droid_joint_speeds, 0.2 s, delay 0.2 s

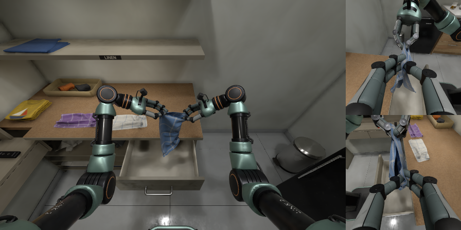R joints 34 2 91 59 -106 29, 569 -58 1042, 7 81 -58, 100 -6 4, 0, tips 0 -5 146, 12 3 146, -12 3 147. L joints 32 2 96 66 -102 34, 559 43 1080, 10 -88 -46, -99 -9 -4, 0, tips 0 3 145, 12 -3 147, -12 -5 147. Torso joints 726. Base. Head 0 45. Camera 136 0 1490, 70 0 -71, 0 -100 0

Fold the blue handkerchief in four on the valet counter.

[0.13, 0.03, -0.11, 0.11, -0.02, 0.06, 1.00, 0.000, 0.000, 0.000, 0.000, 0.000, 0.000, 0.000, 0.000, 0.000, 0.14, -0.03, -0.02, 0.02, -0.01, 0.09, 1.00, 0.000, 0.000, 0.000, 0.000, 0.000, 0.000, 0.000, 0.000, 0.000, 0.000, 0.000, 0.000, 0.00, 0.00, 0.00]
